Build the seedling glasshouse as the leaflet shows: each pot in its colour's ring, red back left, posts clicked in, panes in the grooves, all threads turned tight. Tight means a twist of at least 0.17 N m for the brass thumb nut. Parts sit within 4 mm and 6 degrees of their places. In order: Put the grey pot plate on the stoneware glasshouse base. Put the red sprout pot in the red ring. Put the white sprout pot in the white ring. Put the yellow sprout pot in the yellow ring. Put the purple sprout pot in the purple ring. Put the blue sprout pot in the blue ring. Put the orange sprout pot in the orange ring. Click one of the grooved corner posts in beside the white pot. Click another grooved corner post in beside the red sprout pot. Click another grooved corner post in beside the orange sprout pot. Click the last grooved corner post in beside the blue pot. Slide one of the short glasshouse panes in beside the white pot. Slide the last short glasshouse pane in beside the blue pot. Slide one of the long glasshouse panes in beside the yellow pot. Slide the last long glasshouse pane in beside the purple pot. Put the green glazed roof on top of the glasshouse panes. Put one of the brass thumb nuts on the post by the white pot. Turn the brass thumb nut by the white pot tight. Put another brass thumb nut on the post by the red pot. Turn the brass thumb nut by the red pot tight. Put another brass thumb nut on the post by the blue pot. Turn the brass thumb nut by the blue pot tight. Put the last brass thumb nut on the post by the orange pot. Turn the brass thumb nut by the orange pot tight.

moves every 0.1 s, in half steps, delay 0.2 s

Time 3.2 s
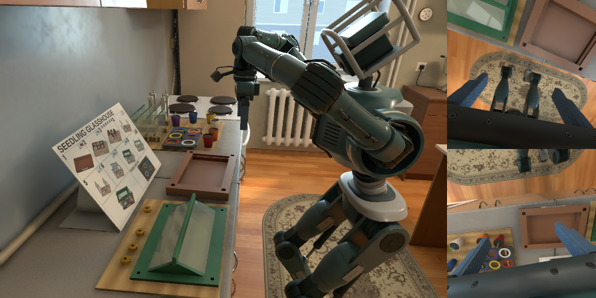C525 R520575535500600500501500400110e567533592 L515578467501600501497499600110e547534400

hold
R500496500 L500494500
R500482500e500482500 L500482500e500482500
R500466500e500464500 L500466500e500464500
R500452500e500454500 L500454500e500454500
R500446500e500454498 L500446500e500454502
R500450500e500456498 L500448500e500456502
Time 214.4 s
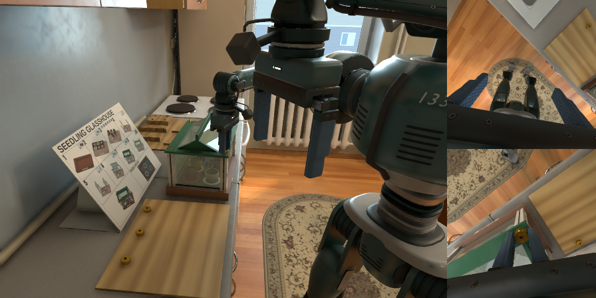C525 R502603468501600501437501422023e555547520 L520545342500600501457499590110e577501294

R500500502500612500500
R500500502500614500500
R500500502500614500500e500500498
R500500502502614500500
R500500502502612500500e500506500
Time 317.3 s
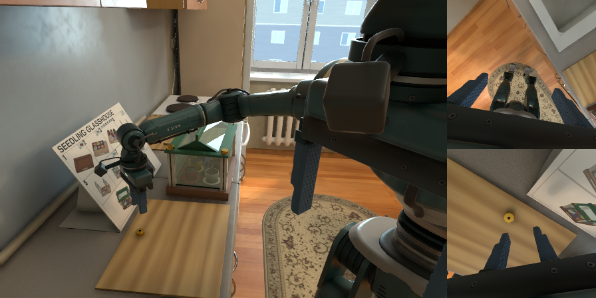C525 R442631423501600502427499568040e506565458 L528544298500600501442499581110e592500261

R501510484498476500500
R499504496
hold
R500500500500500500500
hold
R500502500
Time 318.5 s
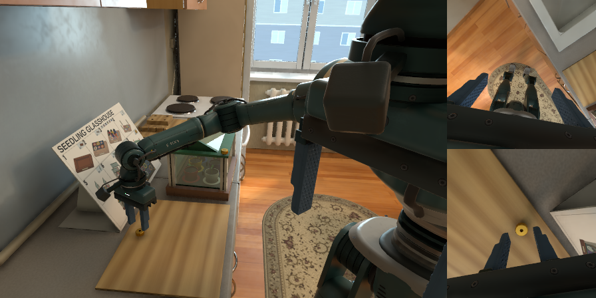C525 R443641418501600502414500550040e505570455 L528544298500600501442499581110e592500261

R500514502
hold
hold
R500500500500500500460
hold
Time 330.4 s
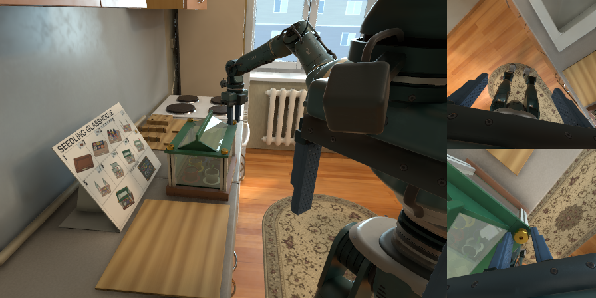C525 R513603535501600501555499584032e558519483 L528544298500600501442499581110e592500261

R498500500500392500500
R500498500500390500500
R500498500500390500500e517520505
R500500500500392500500
R500502500500392500500
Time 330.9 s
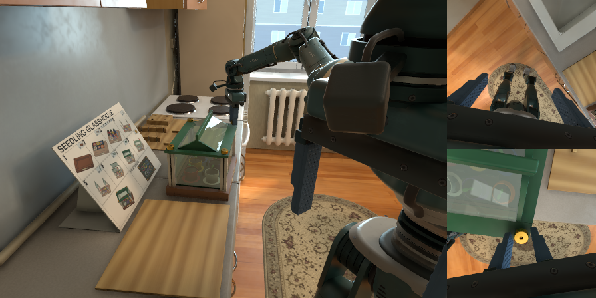C525 R513603535501600501457500590032e562523484 L528544298500600501442499581110e592500261

R500500500500392500500
R500498500500392500500
R500500500500390500500
R500500500500390500500
R498500500500398500500
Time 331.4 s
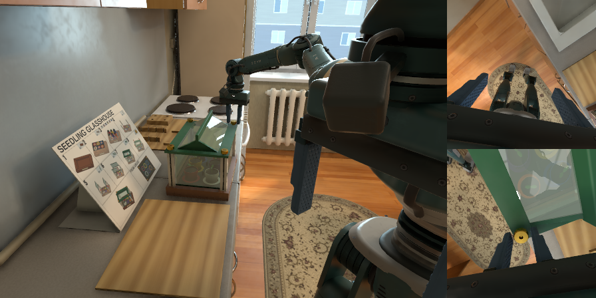C525 R513603535501600501401501513032e565527485 L528544298500600501442499581110e592500261

R500500500500436500500
hold
R500500500500496500500
hold
hold
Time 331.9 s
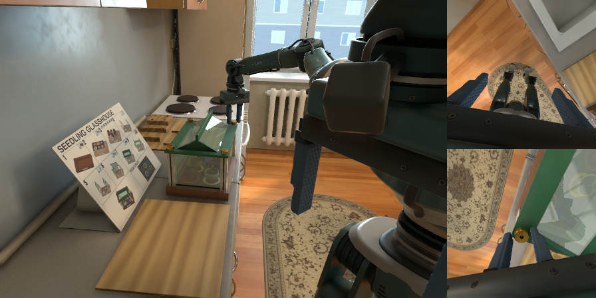C525 R513603535501600501411501455032e566529485 L528544298500600501442499581110e592500261

R500498500500516500468e500504502
R500496498500536500500
R500498498500568500500
R500498498500596500500
R500498498498608500500
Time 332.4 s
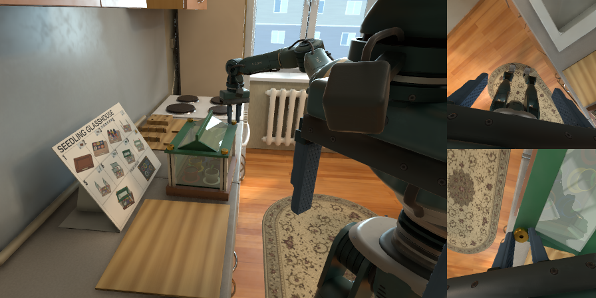C525 R513603535501600501404501472024e566528485 L528544299500600501442499581110e592500261

R500500498498610500500
R500500498500612500500e491486498
R500500498500612500500
R500500498500610500500
R498500498500610500500
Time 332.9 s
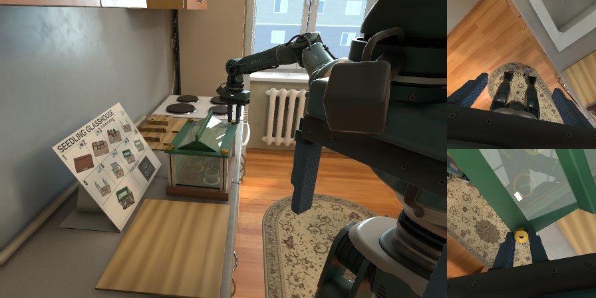C525 R513602535501600501424500566024e563524484 L528544298500600501442499581110e592500261

R498500498498612500500
R498500498498610500500e487488496
R498502498500610500500
R498502498500610500500
R498502500500610498500
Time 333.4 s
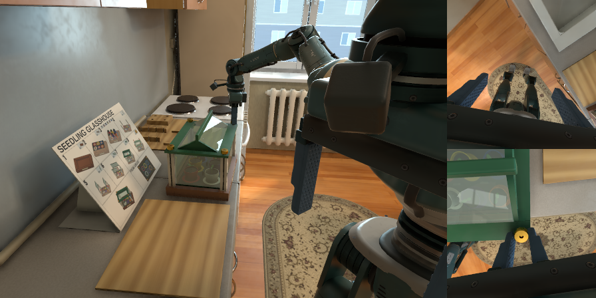C525 R513602535501600501516499599024e560520483 L528544298500600501442499581110e592500261

R500502500498610498500
R500502500500612500500e483486495
R500502500500612500500
R500504500500610500500
R500504500500610498500
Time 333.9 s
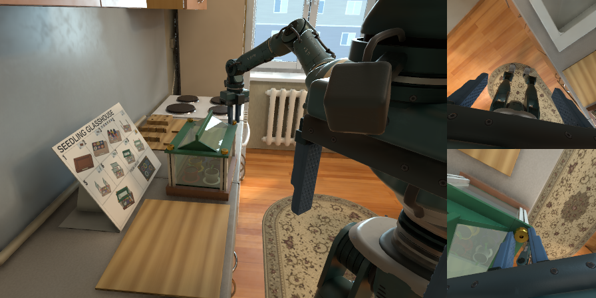C525 R513602535501600501593499537024e554515481 L528544298500600501442499581110e592500261

R500504500500610498500
R502504500500608498500
R502504500500610498500e476492492
R502506500500610498500
R504506499500612498500
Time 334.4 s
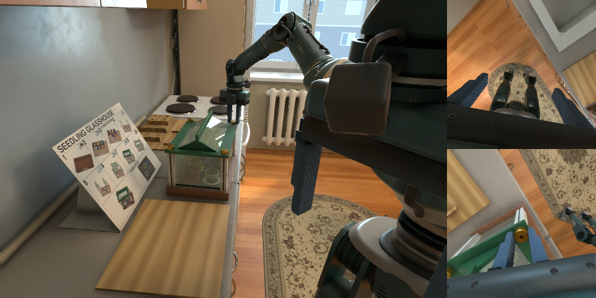C525 R512602535501600501581500441024e547511479 L528545298500600501442499581110e592500261

R504506499500612498500
R504506499498610498500
R504506499498606498500
R504506499499588496500
R506506497497566496510e485502495
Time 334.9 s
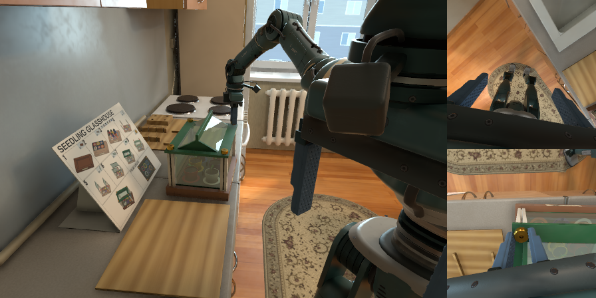C525 R512602535500600501492501400024e539509475 L528545298500600501442499581110e592500261

R506506497498536498508
hold
R500500502
R500500500500492500500
R500500500500454500500
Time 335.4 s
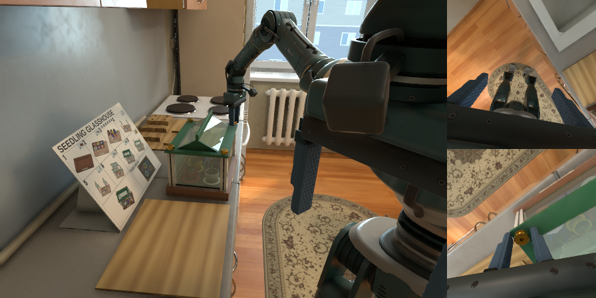C525 R513603535501600500453501412032e537510475 L528544299500600501442499581110e592500261

R500498500500414500500
R498498500500396500500
R498498500500390500500
R498498500500390502500e535508514
R500500500500390502500
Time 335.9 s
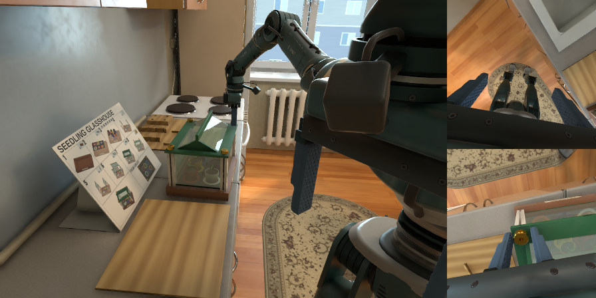C525 R513603535501600500513500401032e542510477 L528544298500600501442499581110e592500261

R502500500500392500500
R500500500500390500500
R498500500500390500500
R498498500500392502500
R500498500500392502500
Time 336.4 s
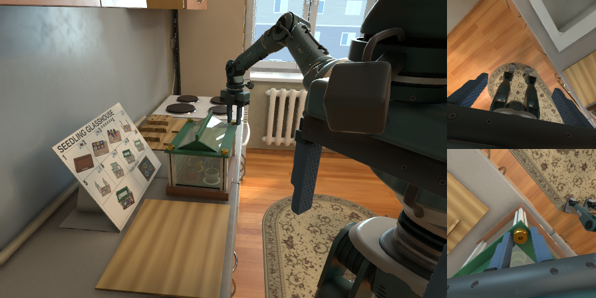C525 R513603535501600500591499459032e550513480 L528544298500600501442499581110e592500261

R500500500500392500500
R500500500500392500500e524518510
R500500502500392500500
R500500502500390502500
R500500500500390500500
